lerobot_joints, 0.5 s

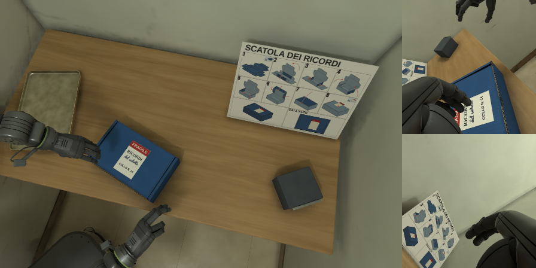R joints 39 26 -24 124 -2 -70 15, 600 -175 963, 79 -19 -59, 62 28 74, 71, tips 12 -3 104, 20 81 105, 5 81 105, -9 34 56, -18 32 50. L joints 116 46 -99 94 113 -61 -7, 545 127 965, 1 -1 -100, -59 81 -2, 70, tips 13 2 105, 18 -81 105, 4 -80 105, -11 -81 103, -23 -79 90. Torso joints 531. Base. Camera 658 -278 1769, 23 25 -94, 71 -70 -1
{"right_j1.pos": 38.9, "right_j2.pos": 25.7, "right_j3.pos": -23.5, "right_j4.pos": 124.4, "right_j5.pos": -2.3, "right_j6.pos": -69.7, "right_j7.pos": 15.2, "right_grip.pos": 88, "right_thumb_x.pos": 12.4, "right_thumb_y.pos": -2.5, "right_thumb_z.pos": 104.3, "right_index_x.pos": 20.1, "right_index_y.pos": 80.8, "right_index_z.pos": 105.2, "right_middle_x.pos": 5.0, "right_middle_y.pos": 81.0, "right_middle_z.pos": 105.3, "right_ring_x.pos": -8.5, "right_ring_y.pos": 34.1, "right_ring_z.pos": 55.6, "right_little_x.pos": -17.7, "right_little_y.pos": 32.3, "right_little_z.pos": 50.1, "left_j1.pos": 116.1, "left_j2.pos": 46.0, "left_j3.pos": -99.2, "left_j4.pos": 94.3, "left_j5.pos": 112.8, "left_j6.pos": -60.6, "left_j7.pos": -6.8, "left_grip.pos": 87, "left_thumb_x.pos": 12.8, "left_thumb_y.pos": 1.8, "left_thumb_z.pos": 104.6, "left_index_x.pos": 18.0, "left_index_y.pos": -80.7, "left_index_z.pos": 105.4, "left_middle_x.pos": 3.7, "left_middle_y.pos": -80.4, "left_middle_z.pos": 105.2, "left_ring_x.pos": -10.6, "left_ring_y.pos": -81.0, "left_ring_z.pos": 102.6, "left_little_x.pos": -22.7, "left_little_y.pos": -79.2, "left_little_z.pos": 90.1, "t1.pos": 531.4, "forward.pos": 0.0, "left.pos": 0.0, "turn_left.pos": 0.0}

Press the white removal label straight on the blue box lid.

{"done": true}
